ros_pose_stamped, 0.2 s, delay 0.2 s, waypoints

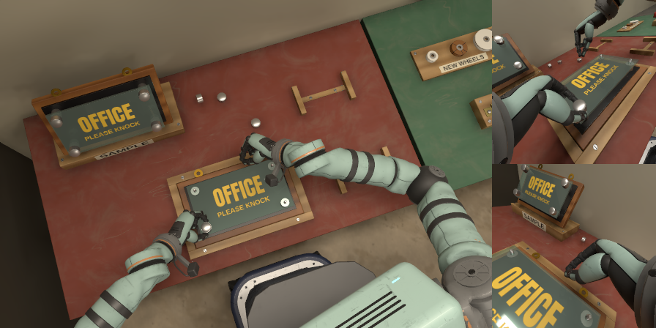R 485 41 85, -10 49 -87, 98 20 0, 0, tips 12 34 104, 15 43 105, 6 37 58. L 362 181 64, -15 -48 -86, -94 35 -3, 11, tips 13 -23 105, 13 -54 105, 6 -37 54. Base. Camera 235 139 1163, 21 -9 -97, -32 -95 2
right_pose: {position: {x: 0.4847, y: 0.0410, z: 0.0850}, orientation: {x: -0.612, y: -0.748, z: -0.164, w: 0.198}}
right_gripper: {position: 0.0000}
right_thumb: {thumb_x: 0.0124, thumb_y: 0.0343, thumb_z: 0.1039}
right_index: {index_x: 0.0153, index_y: 0.0430, index_z: 0.1053}
right_middle: {middle_x: 0.0056, middle_y: 0.0368, middle_z: 0.0576}
left_pose: {position: {x: 0.3624, y: 0.1811, z: 0.0644}, orientation: {x: 0.548, y: -0.795, z: 0.158, w: 0.207}}
left_gripper: {position: 0.0107}
left_thumb: {thumb_x: 0.0131, thumb_y: -0.0226, thumb_z: 0.1047}
left_index: {index_x: 0.0127, index_y: -0.0544, index_z: 0.1047}
left_middle: {middle_x: 0.0058, middle_y: -0.0374, middle_z: 0.0543}
base: {forward: 0.0000, left: 0.0000, turn_left: 0.000}

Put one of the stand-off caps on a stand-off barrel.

right_pose: {position: {x: 0.4844, y: 0.0410, z: 0.0848}, orientation: {x: -0.614, y: -0.747, z: -0.163, w: 0.199}}
right_gripper: {position: 0.0002}
right_thumb: {thumb_x: 0.0133, thumb_y: 0.0379, thumb_z: 0.1027}
right_index: {index_x: 0.0156, index_y: 0.0394, index_z: 0.1040}
right_middle: {middle_x: 0.0056, middle_y: 0.0363, middle_z: 0.0575}
left_pose: {position: {x: 0.3638, y: 0.1804, z: 0.0629}, orientation: {x: 0.445, y: -0.858, z: 0.129, w: 0.222}}
left_gripper: {position: 0.0000}
left_thumb: {thumb_x: 0.0132, thumb_y: -0.0287, thumb_z: 0.1035}
left_index: {index_x: 0.0136, index_y: -0.0498, index_z: 0.1034}
left_middle: {middle_x: 0.0058, middle_y: -0.0374, middle_z: 0.0542}
